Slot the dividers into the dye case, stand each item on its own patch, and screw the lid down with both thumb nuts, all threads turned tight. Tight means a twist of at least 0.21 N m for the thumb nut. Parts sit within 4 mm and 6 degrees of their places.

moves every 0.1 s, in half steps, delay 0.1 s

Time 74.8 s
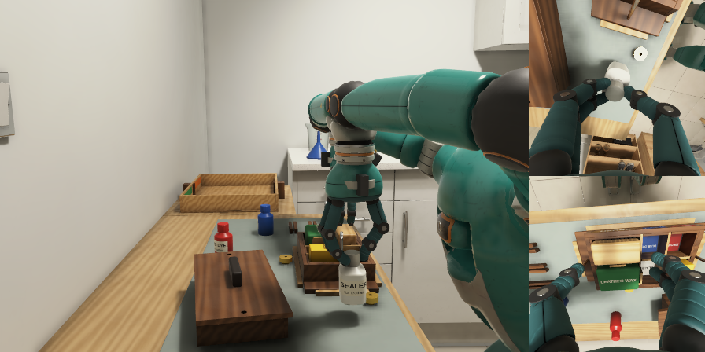C510 R540565492499600500495500400094t500444645i512555646m488555646e542516567 L532565421500600500599500517016t500516645i512483646m488483646e557509351

R382478515500498500500e490508488 L494400563498444499500
R366508515e482520482 L492412575498436499500
R362516518502498501500e477520474 L490432587500424500500e478440585
R362518518e476520465 L490462596499414502500e476450589
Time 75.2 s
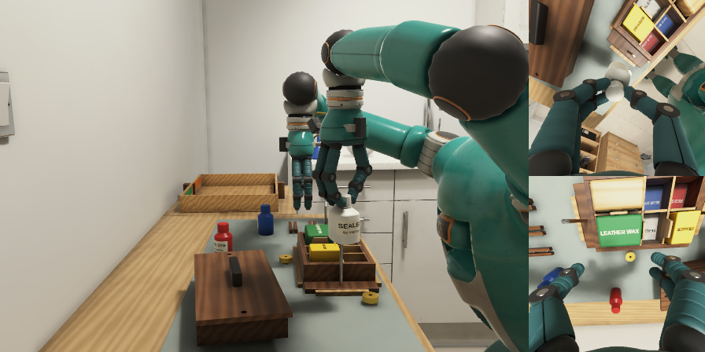C510 R515557495500600500496500400094t500444645i512555646m488555646e540516564 L530543437500600500579500561016t500516645i512483646m488483646e551498365

R363518516e473518457 L489488603499408502500e465472592
R367518516501498503500e472516447 L488514604500406500500
R374516515e474512439 L487530602500406500500e463500591
R403514512e480508447 L490546592500414500500
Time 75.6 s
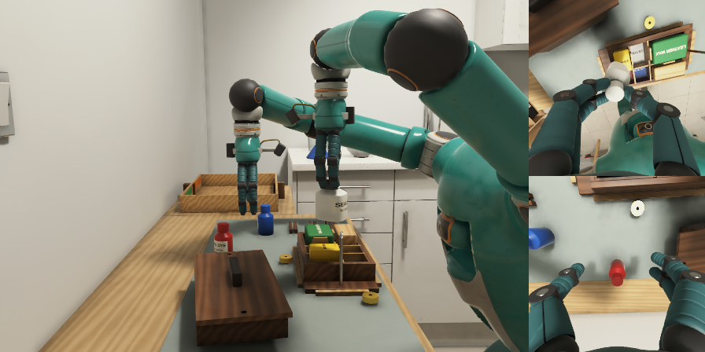C510 R486559499500600500498500400094t500444645i512555646m488555646e535520555 L527542459500600499524501597016t500516645i512483646m488483646e545490385

R437510508 L492556579502426501500
R469506504 L494554554502450501500
L497544528502472501500
L499526511
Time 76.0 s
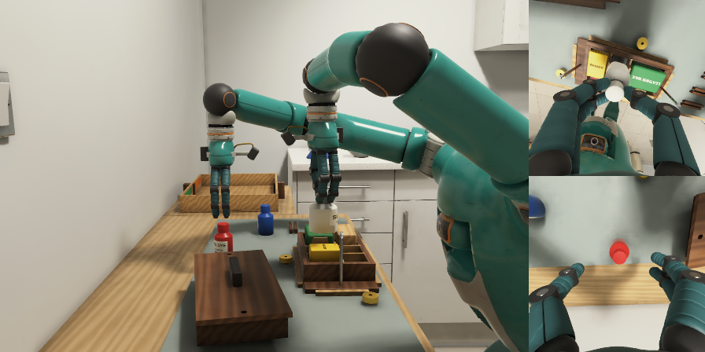C510 R474561500499600500498500400094t500444645i512555646m488555646e531521546 L526553474500600499478501598016t500516645i512483646m488483646e540492400

R501502498500500500500
R500500500
R500500500
R498504499t500505500i500495500m500495500 L501500498
R499524497t500512500i500487500m500487500 L498508499497502501500
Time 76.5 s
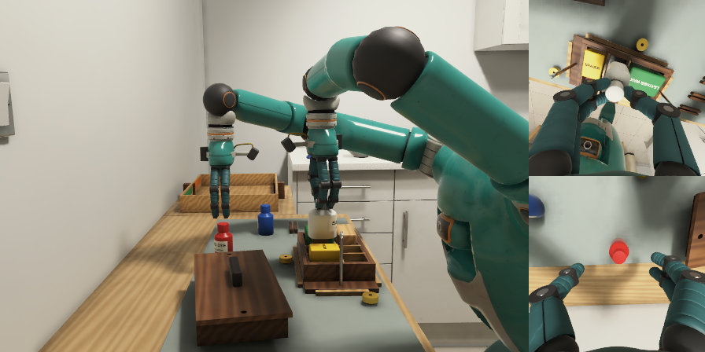C510 R474561500499600500498500400094t500444645i512555646m488555646e531521546 L526555475500600500476500597016t500516645i512483646m488483646e539493402

R499544497501498498500i500487500 L498518499495504502500
R498550499t500508500i500487500m500488500 L500534500495502502500
R498544499t500504500i500488500m500488500 L500548500
R500526500t500504500i500488500m500488500 L500554500
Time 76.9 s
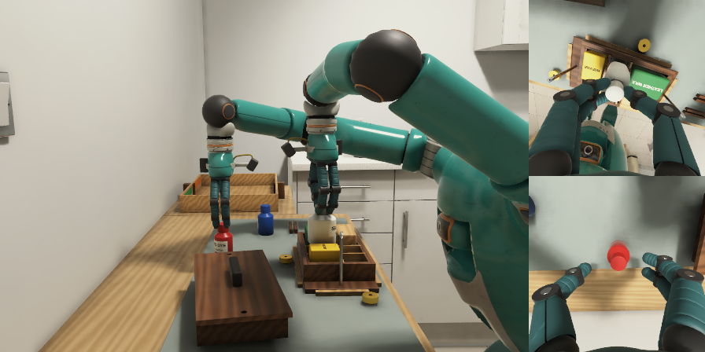C510 R474567500500600500499500400072t500454646i512543646m488544646e531525546 L526558475499600498477502597016t500516645i512483646m488483646e538494403

Rt500506500i500488500m500488500 L500552500
Rt500511500i500488500m500488500 L501542498
Rt500512500i500494500m500490500 L500530500
Rt500512500i500495500m500495500 L500516500
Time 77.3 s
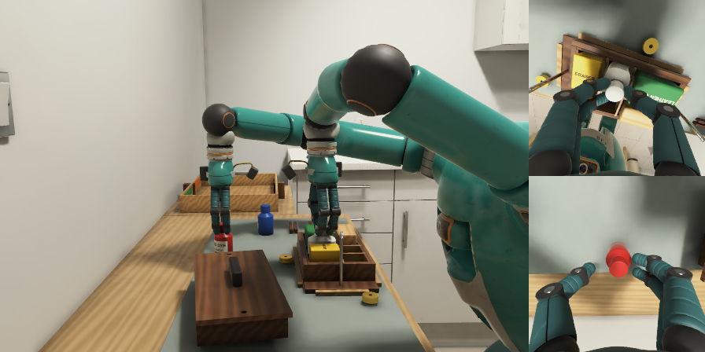C510 R474572500500600500499500400049t500462646i512528646m488528647e530527547 L526570474499600497477503597016t500516645i512483646m488483646e535498403

Rt500505500i500499500m500499500
Rt500504499i500494499m500496499
Rt500504500i500498500m500498500
Rt500504499m500498500
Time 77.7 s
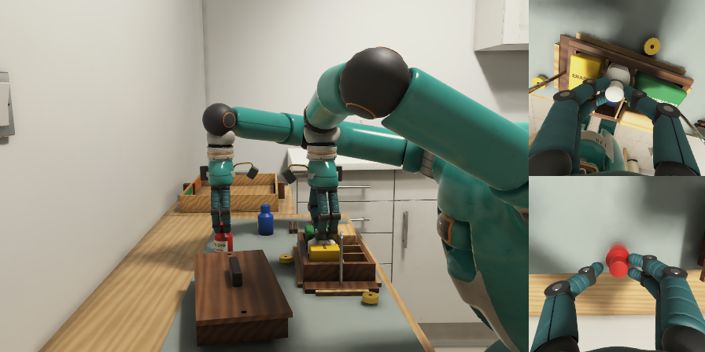C510 R474571500500600500499500400034t500472645i512523646m488523646e530527547 L525571475498600497477502597016t500516645i512483646m488483646e535499404

Rt500510498i500495499m500494499
Rt500504500i500496500m500496500 Lt500491497i500508498m500508498
R500502500t500503501m500496501 Lt500499500i500501500m500501500
R498502499t500502501i500497501m500497501 L500504500t500501500i500499500m500499500
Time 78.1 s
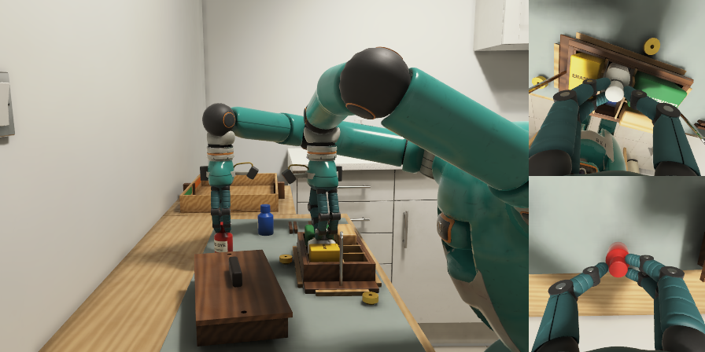C510 R474571500500600500499500400021t500480644i512518646m488518646e530527547 L525571475498600497477502597016t500516645i512483647m488482646e535499404

Rt500504500i500496500m500495500 Lt500502500i500498500m500498500
Rt500499500i500496500m500500499 L500502500t500503500i500497500m500497500
Rt500504498i500497499m500496498 L500498500t500506500i500494500m500495500
Rt500511496i500494497m500492497 L500486500t500506500m500495500
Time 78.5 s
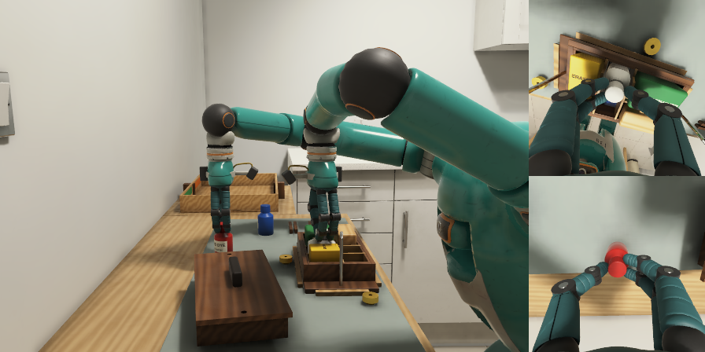C510 R474572500500600500499500400019t500480646i512516647m488517647e530527547 L525572475499600497477503597021t500519645i512481647m488480647e535499404

Rt500517494i500490496m500488496 L500466500m500498500
Rt500516494i500490496m500488496 L496446491i500499500e515476488
Ri500489496 L485434469e520474470
L471436444e519482447
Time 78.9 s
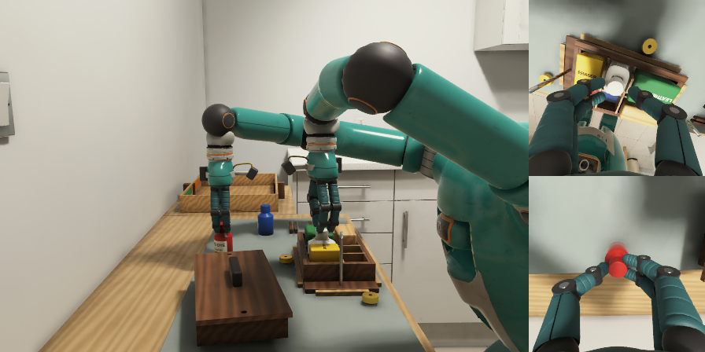C510 R474572500500600500499500400016t500482645i512516646m488516646e530527547 L525565474499600497477502597031t500525645i512476647m488476647e536497402

R500500500 L457450414501500498500e518496423
R500492500 L445466394e520508411
R504474497 L441484385503500499500e521518409
R519454490 L439492384e522522415
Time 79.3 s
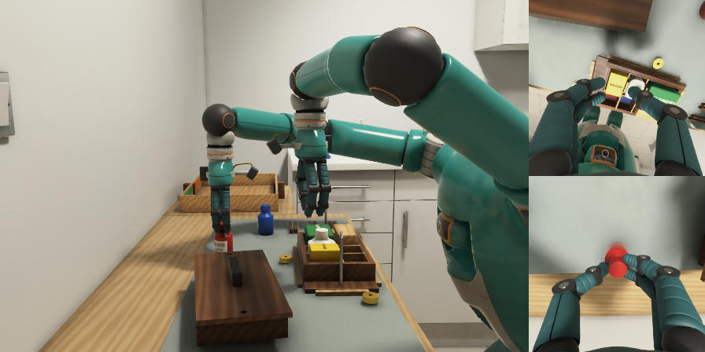C510 R474571500500600500499500400016t500482645i512516646m488516646e530527547 L517554457499600498477502597031t500525645i512476647m488476647e540495388

R552446471 L440496382e524522424
R581448454500502500500 L441496385500500500500e524524433
R596446446 L442494391e523522444
R599444446 L451496404500500500500e520516458
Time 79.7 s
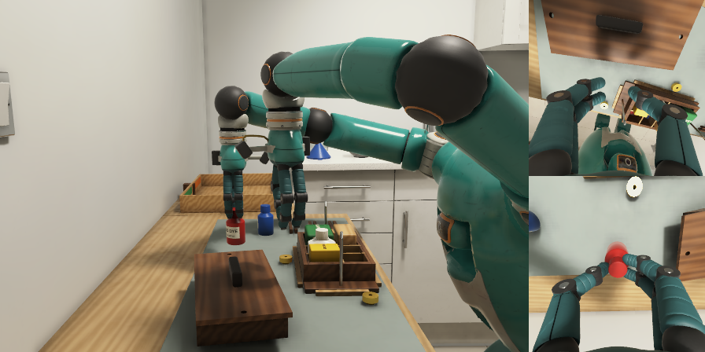C510 R484561494499600500498500400016t500482645i512516646m488516646e532521548 L504553432500600500477500597031t500525645i512476647m488476647e546500371

R600446444500500500500e517446498 L465498430
R600448444e520438492 L478498459500500500500
R602452443e516448483 L490500484
R605466442498502499500
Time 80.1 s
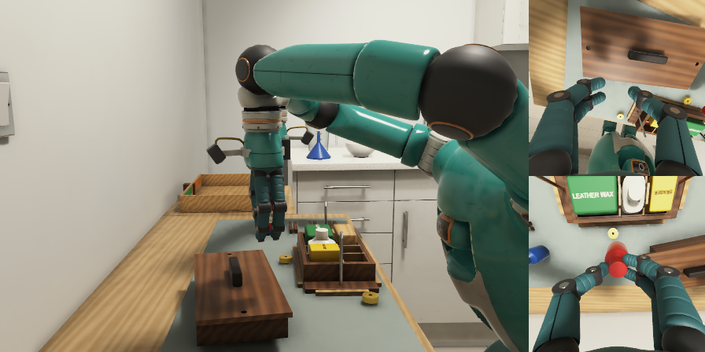C510 R503551484498600500498500400016t500482645i512516646m488516646e535511548 L496552417500600500477500597031t500525645i512476647m488476647e549503364

R609482440
R609496440
R603514441501500498500e500480457
R584528452
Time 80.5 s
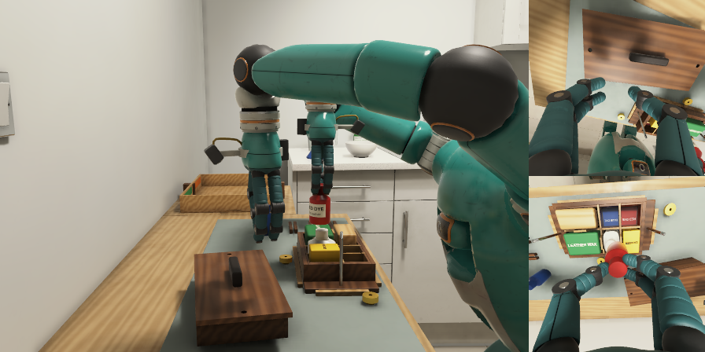C510 R528546470498600500497500400016t500482645i512516646m488516646e536505542 L496552415500600500477500597031t500525645i512476647m488476647e549503364

R553540472
R524540488 L500500500
R506524497
hold
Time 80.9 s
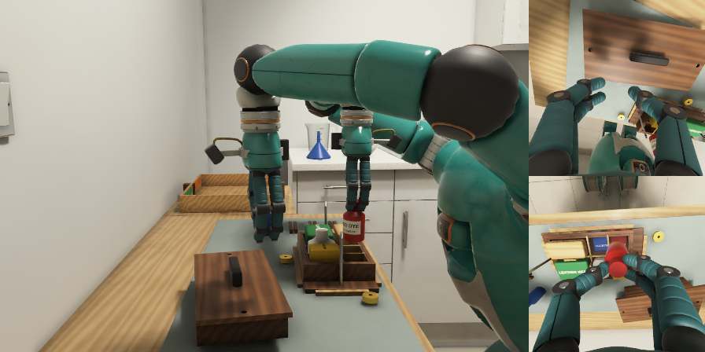C510 R541552463498600501497501400016t500482645i512516646m488516646e535505536 L496552415500600500477500597031t500525645i512476647m488476647e549503364

hold
R499506497498500499500
R497518496
R497534496498500499500
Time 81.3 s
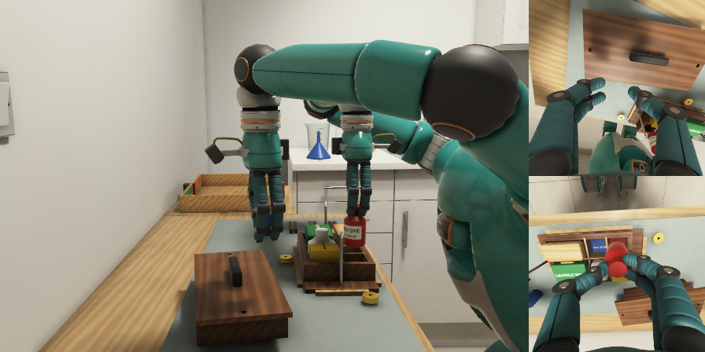C510 R541555462499600500497500400016t500482645i512516646m488516646e535505536 L496552415500600500477500597031t500525645i512476647m488476647e549503364

R498548499
R500554500
R500552500e492520503
R500542500
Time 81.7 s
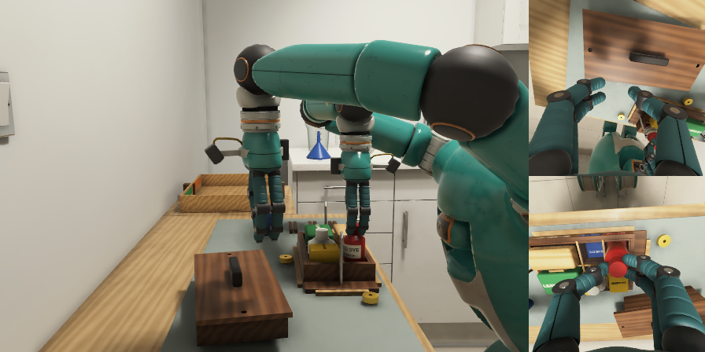C510 R541564462499600499497499400016t500482645i512516646m488516646e533511536 L496552415500600500477500597031t500525645i512476647m488476647e549503364

R502530501
R500516500
R500506500
hold
hold
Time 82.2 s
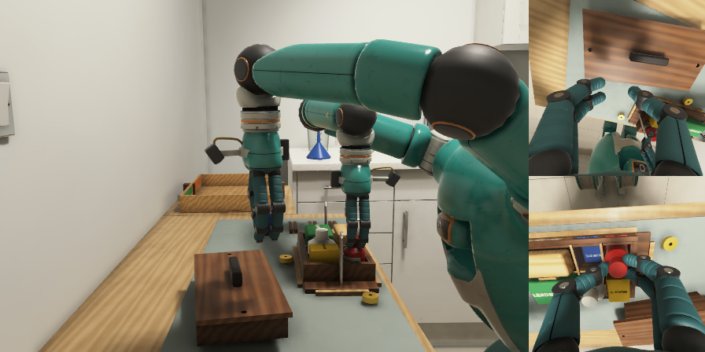C510 R541570462499600499497499400016t500482645i512515646m488516646e532513537 L496552415500600500477500597031t500525645i512476647m488476647e549503364

R500504500t500507497i500494498m500494498
Rt500500501i500499500m500499500
R500502500t500499500i500502500m500502500
Rt500498500i500503500m500503500
R499498502t500497499i500504500m500504500
R500492500t500493500i500508500m500509500
R500472500
R498452504m500505500
